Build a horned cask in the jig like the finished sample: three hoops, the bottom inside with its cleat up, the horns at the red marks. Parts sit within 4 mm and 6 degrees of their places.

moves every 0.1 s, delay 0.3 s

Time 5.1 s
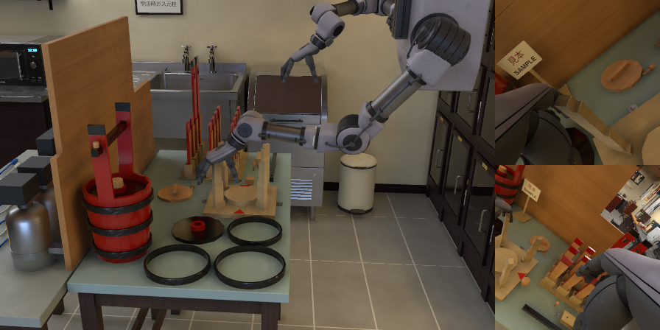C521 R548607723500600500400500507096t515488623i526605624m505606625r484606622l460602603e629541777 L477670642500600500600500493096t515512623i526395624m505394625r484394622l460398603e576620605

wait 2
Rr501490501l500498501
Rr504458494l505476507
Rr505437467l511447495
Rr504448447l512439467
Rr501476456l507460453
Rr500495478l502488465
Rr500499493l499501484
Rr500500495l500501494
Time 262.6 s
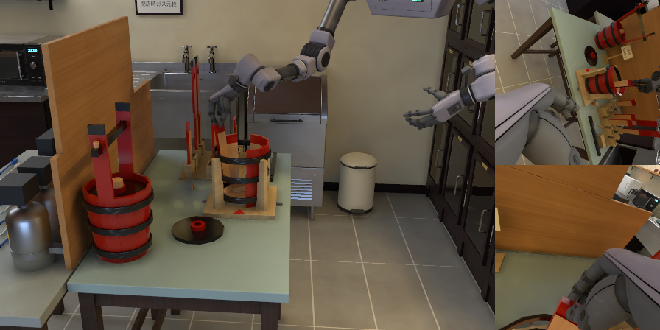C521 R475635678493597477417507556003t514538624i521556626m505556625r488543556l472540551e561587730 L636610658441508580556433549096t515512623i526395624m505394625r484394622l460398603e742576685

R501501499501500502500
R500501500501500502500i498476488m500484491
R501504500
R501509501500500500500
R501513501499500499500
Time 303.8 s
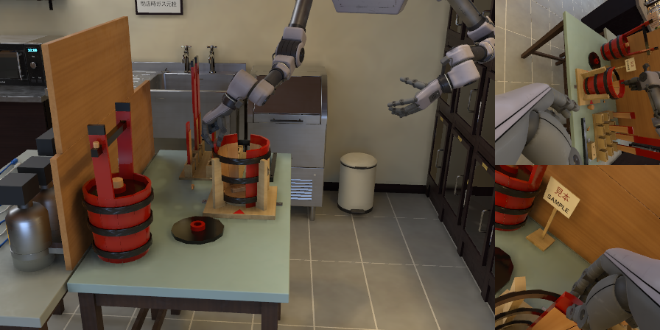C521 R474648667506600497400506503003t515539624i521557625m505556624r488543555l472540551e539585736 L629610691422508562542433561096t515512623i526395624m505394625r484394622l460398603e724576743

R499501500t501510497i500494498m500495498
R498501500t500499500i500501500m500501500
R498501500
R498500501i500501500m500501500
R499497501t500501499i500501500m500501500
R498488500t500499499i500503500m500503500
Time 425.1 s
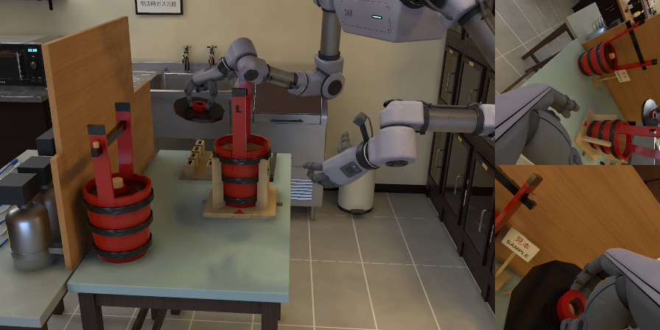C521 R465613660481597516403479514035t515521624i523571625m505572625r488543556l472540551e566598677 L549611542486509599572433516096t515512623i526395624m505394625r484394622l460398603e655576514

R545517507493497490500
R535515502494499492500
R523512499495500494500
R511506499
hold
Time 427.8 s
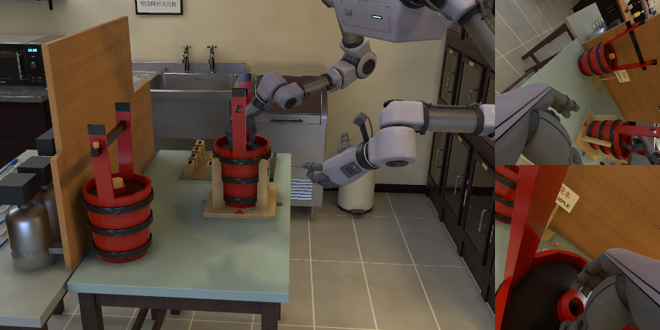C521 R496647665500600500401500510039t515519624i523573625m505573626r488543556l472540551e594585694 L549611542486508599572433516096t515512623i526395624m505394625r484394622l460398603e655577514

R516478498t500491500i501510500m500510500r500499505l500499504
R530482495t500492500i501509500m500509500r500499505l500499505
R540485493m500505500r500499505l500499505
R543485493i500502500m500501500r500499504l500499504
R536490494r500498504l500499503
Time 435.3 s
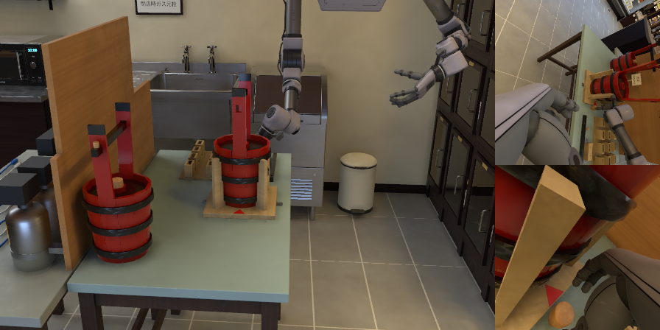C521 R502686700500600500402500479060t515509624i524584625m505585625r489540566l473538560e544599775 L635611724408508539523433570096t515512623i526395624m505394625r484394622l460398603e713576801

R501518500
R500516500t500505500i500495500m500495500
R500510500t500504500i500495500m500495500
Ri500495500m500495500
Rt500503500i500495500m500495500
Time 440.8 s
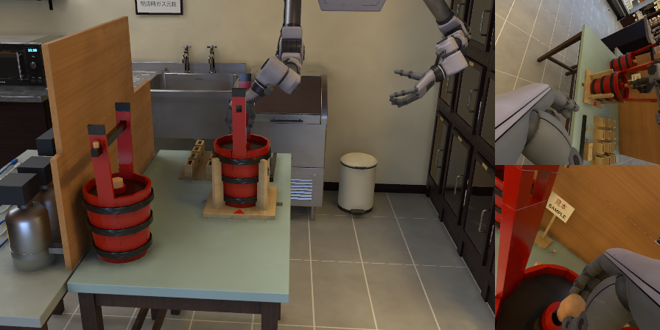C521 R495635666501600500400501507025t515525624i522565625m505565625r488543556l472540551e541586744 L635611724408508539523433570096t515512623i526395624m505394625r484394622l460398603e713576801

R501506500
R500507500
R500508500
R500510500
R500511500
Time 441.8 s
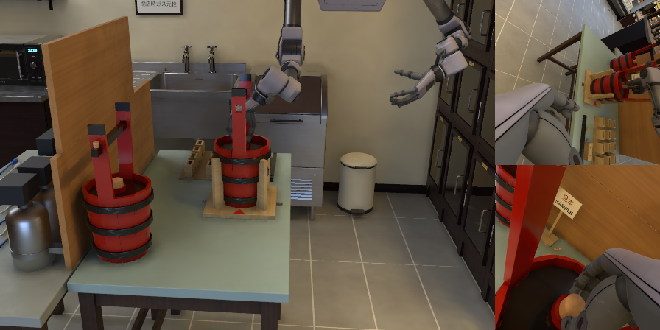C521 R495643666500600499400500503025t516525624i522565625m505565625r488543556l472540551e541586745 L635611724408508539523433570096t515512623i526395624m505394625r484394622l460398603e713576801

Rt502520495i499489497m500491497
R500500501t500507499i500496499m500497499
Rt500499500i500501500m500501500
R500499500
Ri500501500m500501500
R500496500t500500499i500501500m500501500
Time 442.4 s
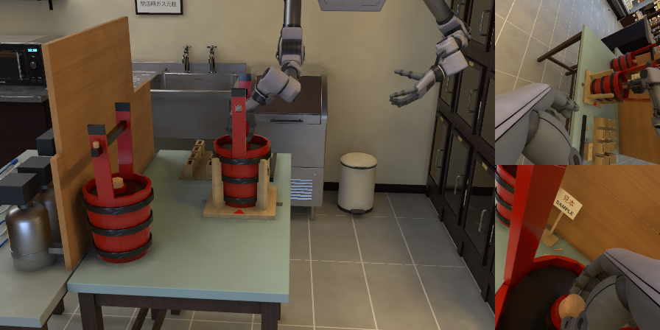C521 R495643666500600499400500503027t516523625i522566625m505565625r488543556l472540551e541586745 L635611724408508539523433570096t515512623i526395624m505394625r484394622l460398603e713577801

R500486500t500498500i500503500m500503500
R501474500500498500500t500494500i501508500m500508500r500499503l500499502
R505463499499490500500t500491500i501510500m500511500r500499505l500499504
R510457499499480500500t500494500r500499505l500499504
R514453502499475500500m500504500r500499505l500499505
R517451505498473500500t499500500r500499505l500499504
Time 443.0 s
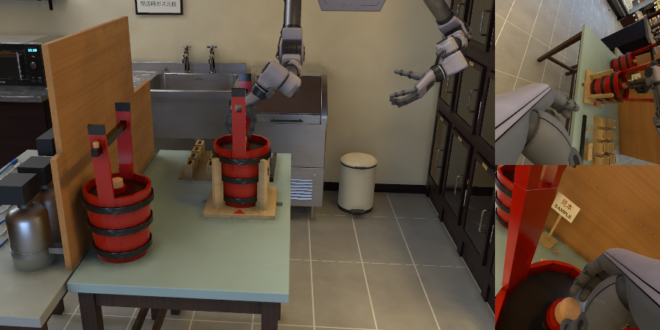C521 R496637666500600498400500501035t516521624i523570626m505570625r488543556l472540551e541587746 L635611724408508539523433570096t515512623i526395624m505394625r484394622l460398603e713576801

R519454512498472499500r500499504l500499504
R522456518498472499500r500499503
R524463526499472498500r500499502
R526471533499472498500
R527483540499472498500
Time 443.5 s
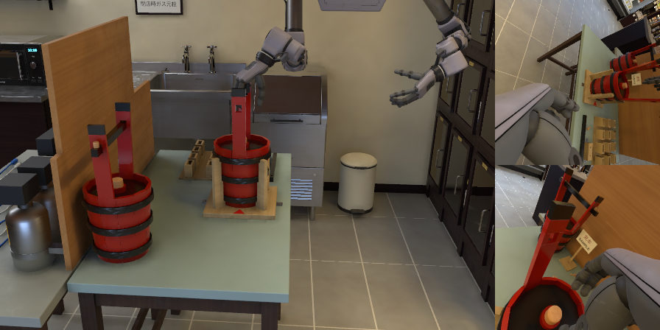C521 R504611668502600495410500457048t515515624i523578626m505578625r489541564l473538558e545592755 L635611724408508539524433570096t515512623i526395624m505394625r484394622l460398603e713576801

R527496544499472498500
R524508545499472497500
R521517545500472497500
R517525542500472497500
R515532540500472497500
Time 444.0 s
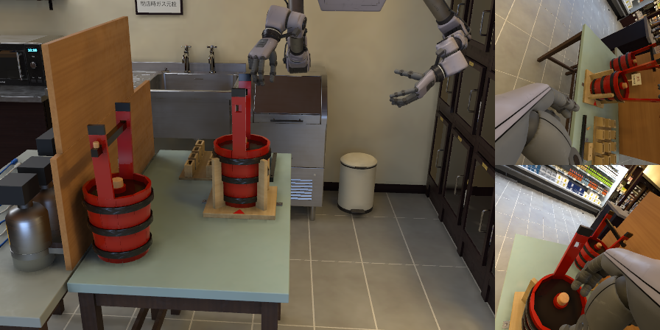C521 R517598687507600494444499417048t515515624i523578626m505578625r489540566l473538559e549598771 L635611724408508539524433570096t515512623i526395624m505394625r484394622l460398603e713576801

R512536538500473497500
R511539535501473496500
R508543532501472496500
R506545529500473497500
R504549527501473497500
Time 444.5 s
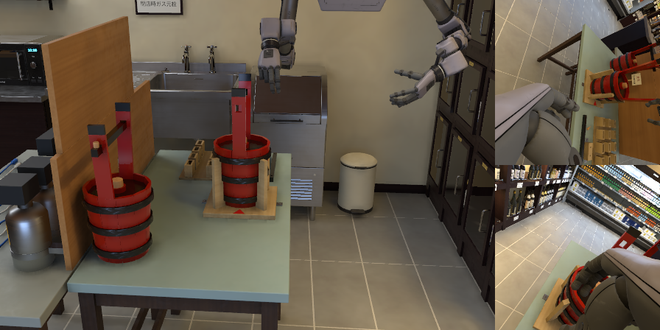C521 R526612710511599499494499400048t515515624i523578626m505578625r489540566l473538559e534599807 L635611724408509539523433570096t515512623i526395624m505394625r484394622l460398603e713576801

R502549524501473497500
R500549521501473497500
R499551520502473497500
R498552517502473498500
R496551514502473498500
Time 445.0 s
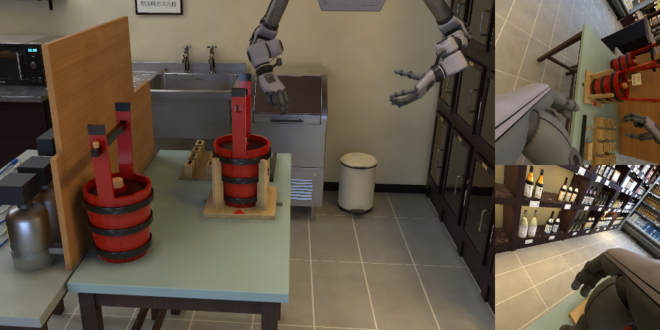C521 R530637726514599507546500411048t515515624i523578626m505578625r489540566l473538559e513589824 L635611724408509539523433570096t515512623i526395624m505394625r484394622l460398603e713576801

R496553513502472498500
R495552510502472499500
R495552509502473500500
R494550507502473500500
R495542505502477500500
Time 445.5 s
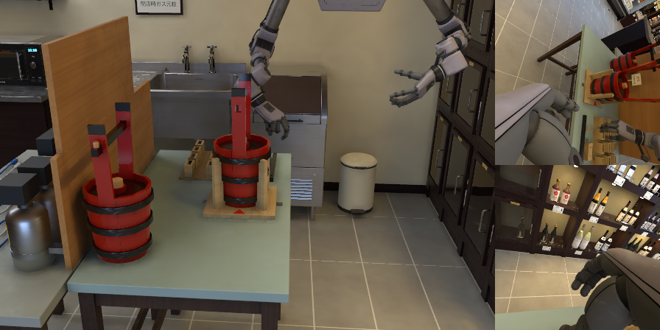C521 R528665736511598517584500446048t515515624i523578626m505578625r489540566l473538559e515593813 L635611724408508539523433570096t515512623i526395624m505394625r484394622l460398603e713577801

R496531502501482500500
R497518501501490501500
hold
R499500501500499501500
R500500500
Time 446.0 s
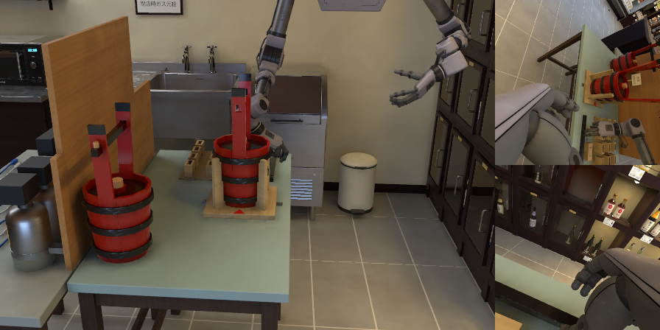C521 R525689739504597524599499488048t515515624i523578626m505578625r489540566l473538559e524598788 L635611724408508539523433570096t515512623i526395624m505394625r484394622l460398603e713577801

hold
R500501500t500502500i500498500m500498500
R500508500t500505500i499494500m500495500
R500516500m500495500
R501518499t500504500i499494500m500495500
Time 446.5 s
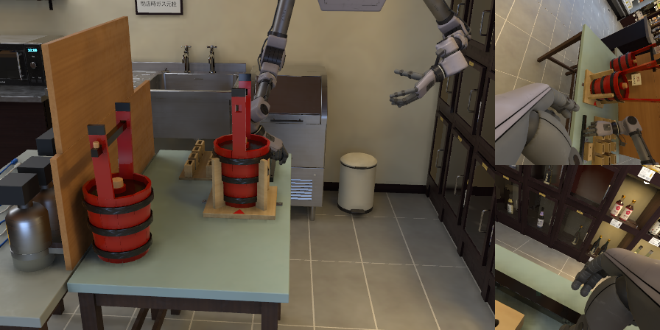C521 R525691739502597524600500491048t515515624i523578626m505578625r489540566l473538559e525598786 L635611724408508539523433570096t515512623i526395624m505394625r484394622l460398603e713576801

R501515499t500504500i499494500m500495500
R500509500i499494500m500495500
Rt500504500i499494500m500495500
Rt500504500i499494500m500495500
Rt500504500i499494500m500495500
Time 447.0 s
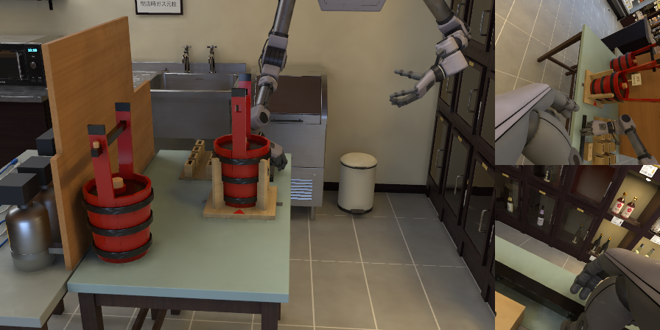C521 R525698739502597524600500491036t515520624i523570626m505571625r489540566l473538559e526598778 L635611724408508539523433570096t515512623i526395624m505394625r484394622l460398603e713576801

Rt500504500i499493500m500495500
Rt500504500i499493499m500495500
Rt500504500i499493499m500495500
Rt500505500i499494500m500495500
Rt500499500i500499500m500495500
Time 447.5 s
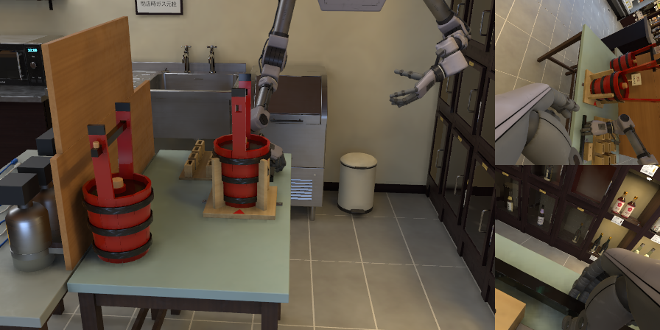C521 R525699739502597524600500491022t515526624i522561626m505564625r489540566l473538559e526597777 L635611724408508539523433570096t515512623i526395624m505394625r484394622l460398603e713576801

Rm500495500
Rm500494500
Rt501509498i500494498m500497498
Rt502526492i499487495m500492494r500500497l500500498
Rt504539484i498481492m500486491
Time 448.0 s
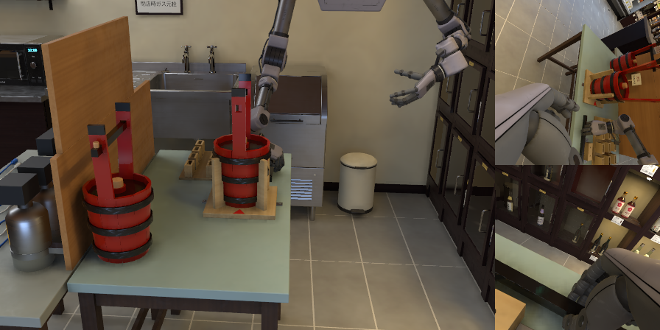C521 R525699739502597524600500491015t515526625i521557626m505557626r489540566l473538559e526598778 L635611724408508539523433570096t515512623i526395624m505394625r484394622l460398603e713576801

Rt505541481i498479490m500483490r500500497l500500497
Ri498478490m500482490r500500497
Rr500500497l500500498
Rl500500498
Ri498477489r500500497l500500498
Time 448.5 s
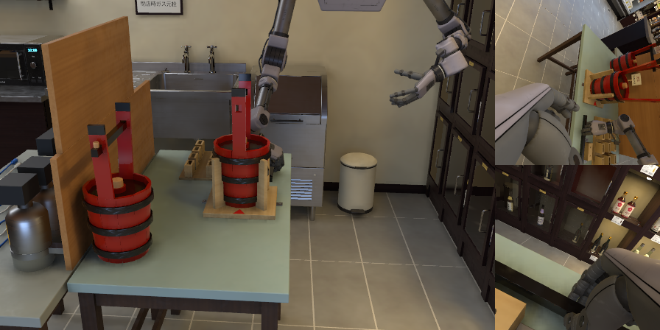C521 R525699739502597524600500491011t514530624i521555626m505556625r489540563l473538557e526598778 L635611724408508539523433570096t515512623i526395624m505394625r484394622l460398603e713576801

Rt507538482m500481489l500498499
hold
hold
hold
hold
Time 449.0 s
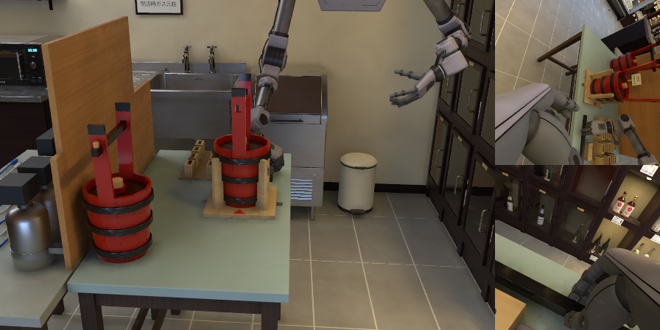C521 R525699739502597524600500491010t514530624i521555626m505556625r489540559l473537554e526597778 L635611724408508539523433570096t515512623i526395624m505394625r484394622l460398603e713576801

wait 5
R499486500500503500500
R499472500500507500500
R498469502500515500500
R499471500501524499500
R498472500501529499500
R497472501501530499500
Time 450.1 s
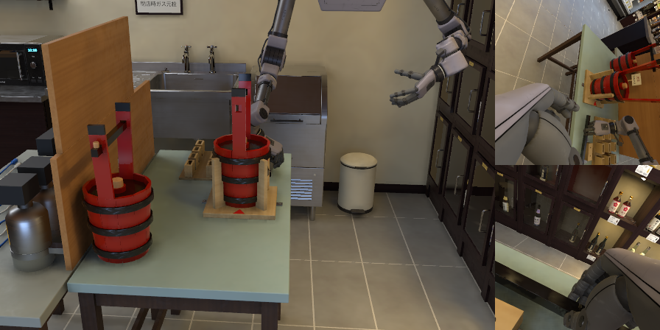C521 R525693739503597524599500487010t515530624i521555626m505555625r489540559l473536554e525598785 L635611724408508539523433570096t515512623i526395624m505394625r484394622l460398603e713576801

R498472502501529498500
R498472501500529498500
R497472501500529498500
R496472502500529498500
R496472502500529498500
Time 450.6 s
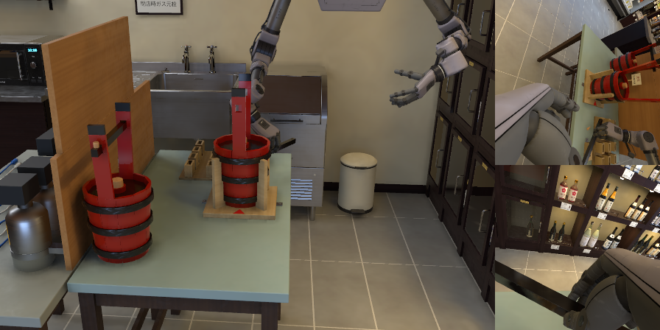C521 R524677739515597521580500440010t515530624i521555626m505555625r489540559l473536554e515594810 L635611724408508539523433570096t515512623i526395624m505394625r484394622l460398603e713576801

R496473502499529499500
R496473502499529499500
R496473502499528499500
R495474502499527499500
R495474502500528499500
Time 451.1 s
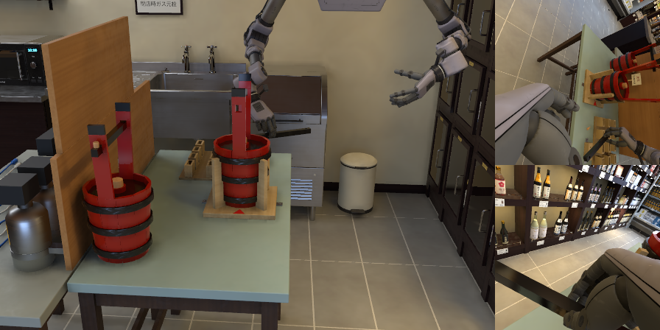C521 R523662740526596509537499407010t515530624i521555626m505555625r489540559l473536554e508583830 L635611724408508539523433570096t515512623i526395624m505394625r484394622l460398603e713576801

R494475502500528499500
R494475502499528499500
R493474502499528500500
R493474502499529500500
R492475502499529500500
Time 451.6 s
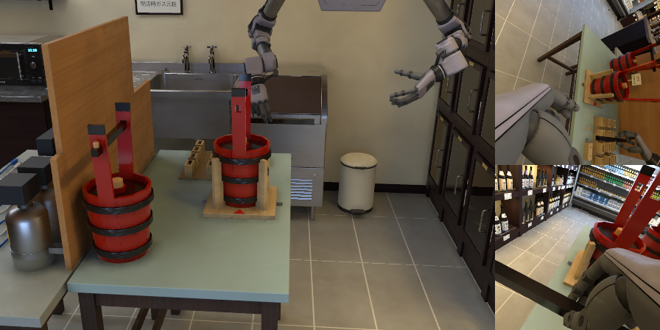C521 R520647740530595494485498401010t515530624i521555626m505555625r489540559l473536554e514576845 L635611724408508539523433570096t515512623i526395624m505394625r484394622l460398603e713576801

R491475503499529500500
R489475502499529500500
R489476502499529500500
R488476501499529500500
R487477501500530500500
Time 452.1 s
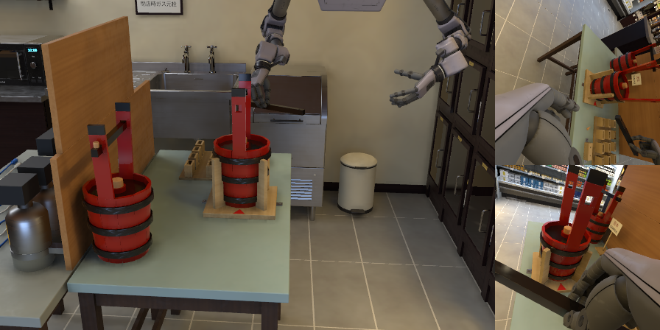C521 R516632741523595477436497423010t515530624i521555626m505555625r489540559l473536554e529576851 L635611724408508539523433570096t515512623i526395624m505394625r484394622l460398603e713576801

R485478501500530501500
R484479500500529501500
R483482499499527501500
R483486497500525501500
R488492496501518500500
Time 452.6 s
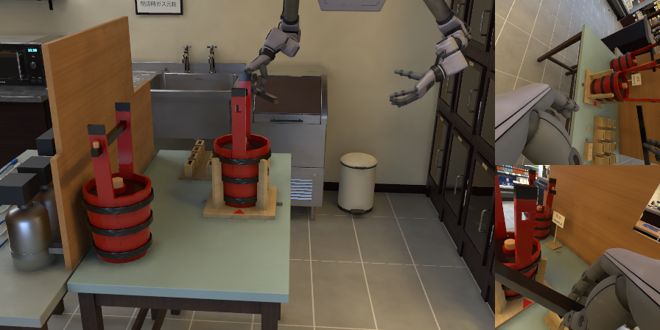C521 R508619741508594466405497468010t515530624i521555626m505555625r489540559l473536554e547584845 L635611724408508539523433570096t515512623i526395624m505394625r484394622l460398603e713576801

R494497496500510500500
R497500498500505500500
R499500499501502500500
hold
hold
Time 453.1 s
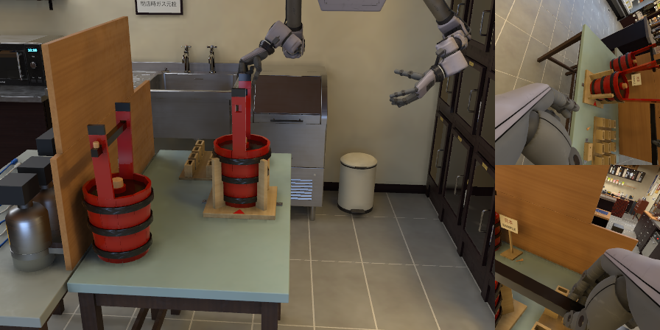C521 R501612739495593464400496505010t515530624i521555626m505555625r489540559l473536554e549592831 L635611724408508539523433570096t515512623i526395624m505394625r484394622l460398603e713576801

R500500498499499500500
R499500497
R499500498499498499500
R499500498498498499500
R499500498
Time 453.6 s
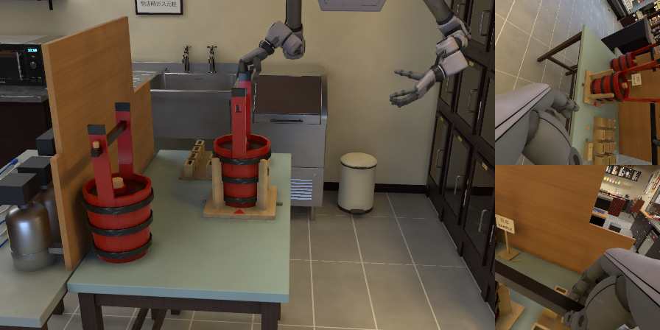C521 R500612739494593464400496507010t515530624i521555626m505555625r489540559l473536554e549593830 L635611724408508539523433570096t515512623i526395624m505394625r484394622l460398603e713576801

hold
hold
hold
hold
R500500500500499500500
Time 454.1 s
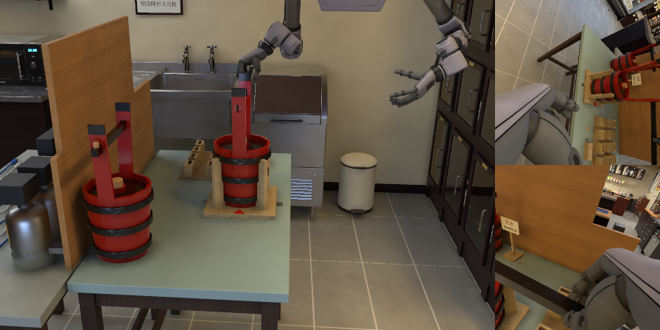C521 R500612737496593462400497505010t515530624i521555626m505555625r489540559l473536554e547592831 L635611724408508539523433570096t515512623i526395624m505394625r484394622l460398603e713576801

hold
hold
R500499499499500499500
hold
R499500500
hold
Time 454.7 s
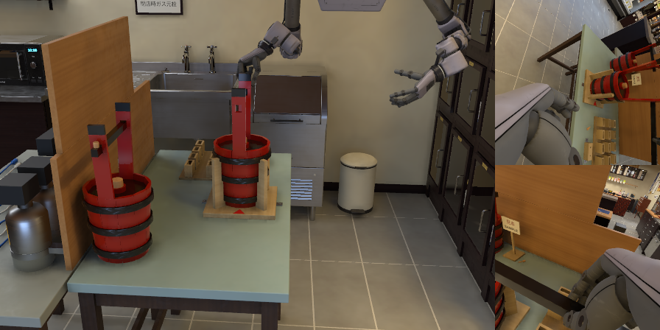C521 R500612738496593463400497504010t515530624i521555626m505555625r489540559l473536554e546592831 L635611724408508539523433570096t515512623i526395624m505394625r484394622l460398603e713576801

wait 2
R500499500
hold
R500499497
R500499495
R500499494
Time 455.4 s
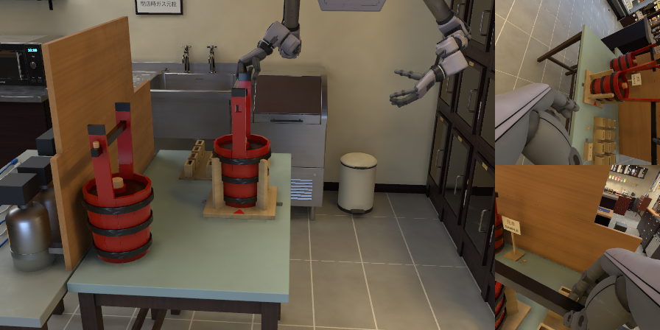C521 R500612737497592462400498504010t515530624i521555626m505555625r489540559l473536554e545592831 L635611724408508539523433570096t515512623i526395624m505394625r484394622l460398603e713576801

R500500495
hold
hold
hold
hold
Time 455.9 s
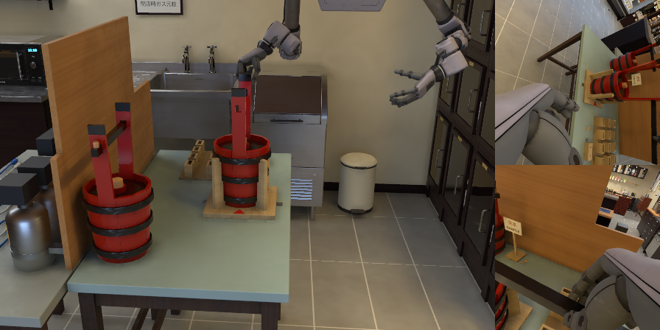C521 R500612735497592462400498504010t515530624i521555626m505555625r489540559l473536554e545594828 L635611724408508539523433570096t515512623i526395624m505394625r484394622l460398603e713576801

R499498487
R497497473
R496496463
R496497461
R497496461
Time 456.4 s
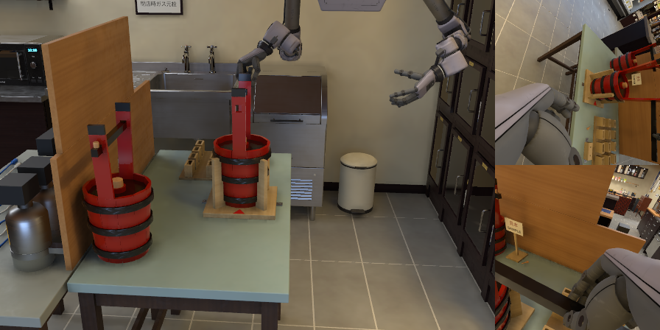C521 R500611731497592462400498504010t515530624i521555626m505555625r489540559l473536554e545595826 L635611725408508539523433570096t515512623i526395624m505394625r484394622l460398603e713576801

R497496461
R497497466500499500500
R497497471
R498498478
R498499482
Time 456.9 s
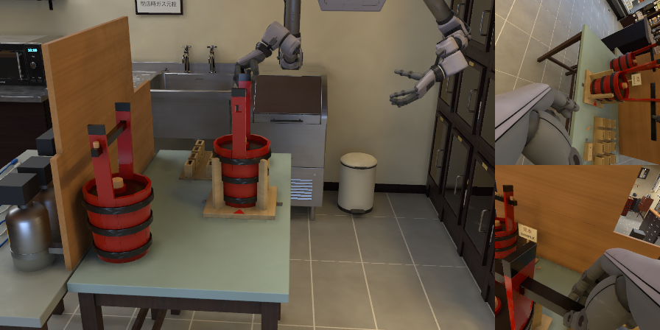C521 R498610710497592462400498504010t515530624i521555626m505555625r489540559l473536554e545601801 L635611724408508539523433570096t515512623i526395624m505394625r484394622l460398603e713576801

R499500490
hold
R500500500
hold
hold
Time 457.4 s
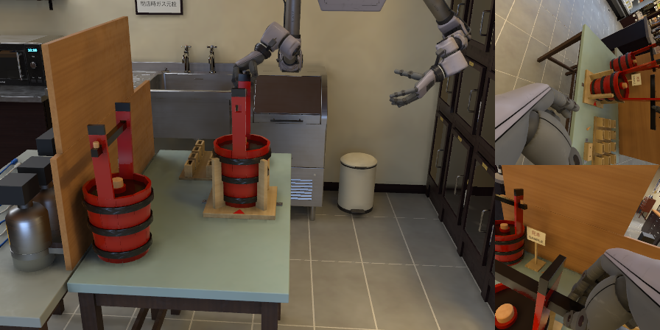C521 R497609701497593462400498503010t515530624i521555626m505555625r489540559l473536554e544601789 L635611724408508539523433570096t515512623i526395624m505394625r484394622l460398603e713576801

R500500498
R500500497
hold
R500500499
hold
hold
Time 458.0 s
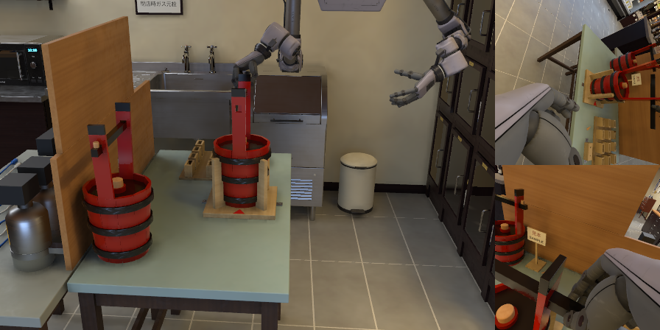C521 R497609700497592462400498503010t515530624i521555626m505555625r489540559l473536554e544601789 L635611724408508539523433570096t515512623i526395624m505394625r484394622l460398603e713576801

Rt504530488i499482492m500486492
Rt501511497i499494498m500495498
Rt500499500i500501500m500501500
hold
Ri500501500m500501500
Rt500500499i500501500m500501500
Rt500498500i500503500m500503500
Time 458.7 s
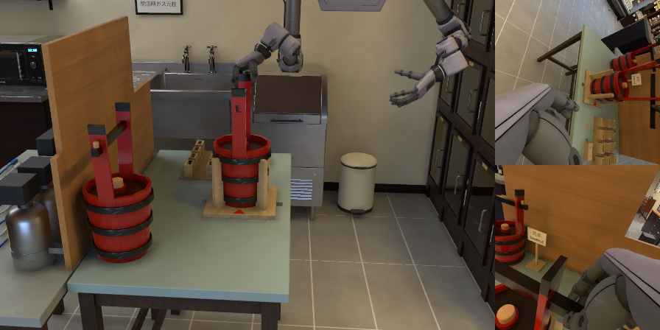C521 R497609700497592462400498503013t515528624i521556626m505556625r489540559l473536554e544601788 L635611724408508539523433570096t515512623i526395624m505394625r484394622l460398603e713576801

Rt500495499i501509499m500509499r500500502l500500502
Rt500493500i501512499m500512500r500500505l500501503
Rt500494500i501511499m500511500r500500506l500501504
Rt500497500i501507500r500500505l500501503
Rt500500501
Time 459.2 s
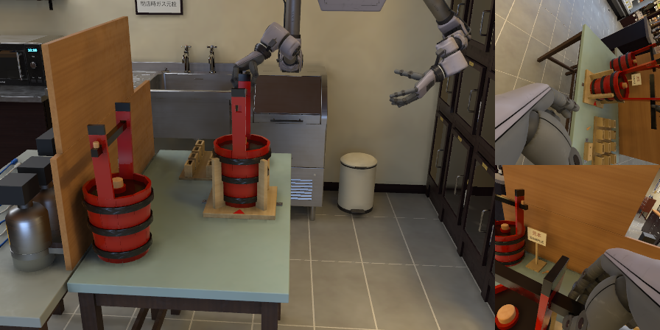C521 R497609700497592462400498503020t515525624i522560626m505560625r489540559l473536555e544601788 L635611724408508539523433570096t515512623i526395624m505394625r484394622l460398603e713576801

R500500503t500502500
R502502515496500500500r500500501
R503504529491500500500t500502500
R504506540488500500500
R504506543487500500500
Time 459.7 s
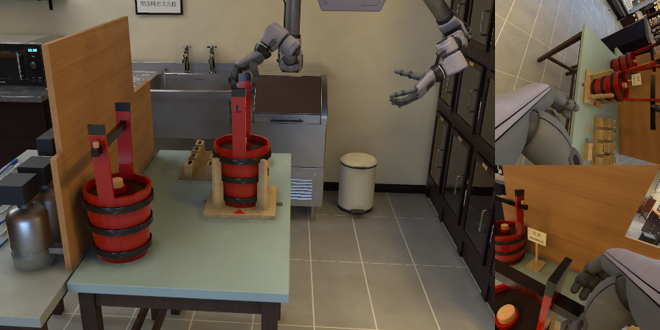C521 R497609700497592462400498503036t515521624i523572625m505571625r489540565l473537559e544601789 L635611724408508539523433570096t515512623i526395624m505394625r484394622l460398603e713576801

R504506539489500500500
R504505530491500500500
R502502516
hold
hold
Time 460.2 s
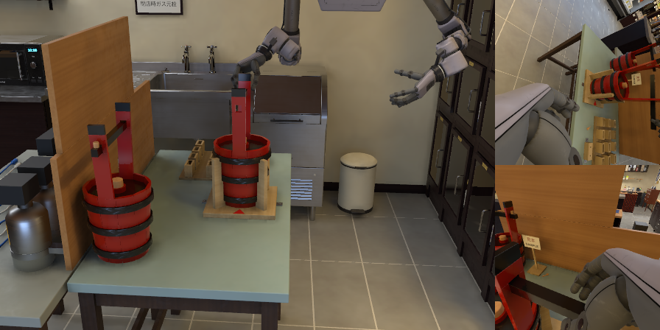C521 R499612719497583445400499503034t515522624i523572625m505571625r489540566l473537559e544596821 L635611725408508539524433570096t515512623i526395624m505394625r484394622l460398603e713576801

hold
R500501500
R501500501t500503500i500497500m500497500
R502498503502500501500t500505500i500496500m500495500
R501498504503501502500i500495500
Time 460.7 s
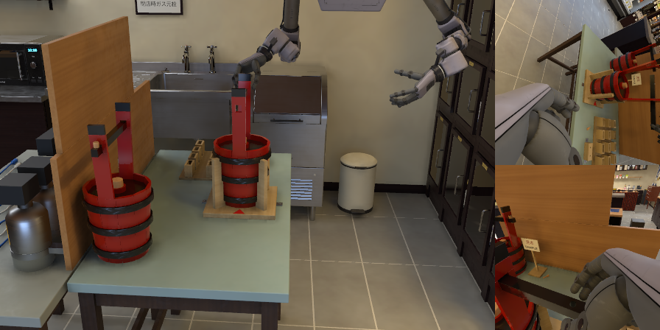C521 R499612723498581441400499503034t515522624i523572625m505571625r489540566l473537559e544594828 L635611724408508539523433570096t515512623i526395624m505394625r484394622l460398603e713576801

Rt500504500i500495500m500495500
R500500500500500500500t500504500i500495500m500495500
Rt500504500i500495500m500495500
Rt500504500i500495500m500495500
Rt500504500i500495500m500495500
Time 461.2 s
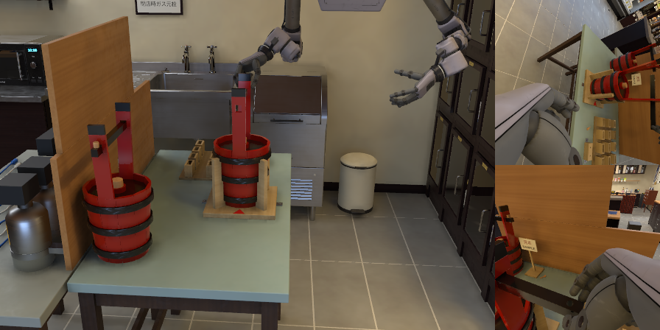C521 R500612724496582443400497504024t515527624i522567625m505566625r489540566l473537559e546594827 L635611724408508539523433570096t515512623i526395624m505394625r484394622l460398603e713576801

Rt500502500i500495500m500495500
Rt501507498i500497499m500497499
Rt502522492i499491496m500491495r500500498l500501499
Rt504536483i499484493m500485491r500500497l500500497
Rt505538481i498481492m500482490
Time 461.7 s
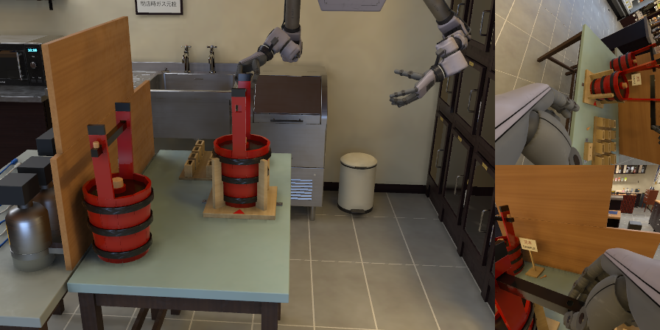C521 R500612724496582443400498504014t515530625i522560626m505559626r489540566l473537559e546594827 L635611724408508539523433570096t515512623i526395624m505394625r484394622l460398603e713576801

Ri498480492r500500497l500500498
Rm500481490r500500497l500500498
Rt506536481l500499498
hold
hold
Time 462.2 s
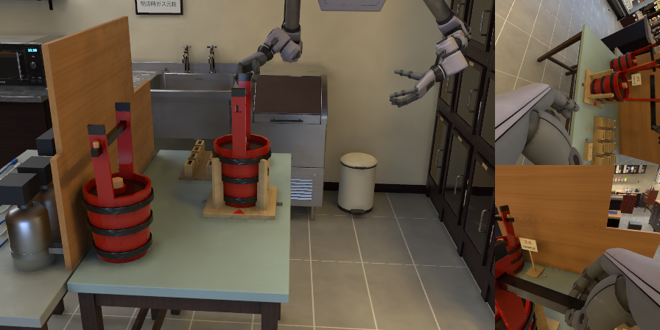C521 R500612724496582443400498504011t515534624i522560625m505559625r489540563l473537556e546594827 L635611724408508539523433570096t515512623i526395624m505394625r484394622l460398603e713576801

Rt506536482i498480491
hold
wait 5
R500497492502500502500
R500494484505500504500
R500494480505500504500
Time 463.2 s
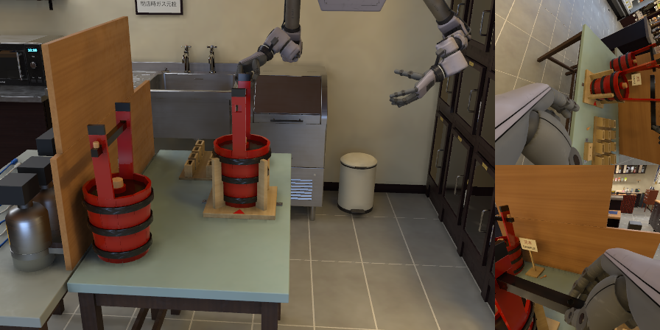C521 R500612724496582443400498504010t515534624i522560625m505559625r489540561l473536554e546594828 L635611724408508539523433570096t515512623i526395624m505394625r484394622l460398603e713576801

R500495482504500503500
R499497484503500502500
R499499485
R499499486
R499499489
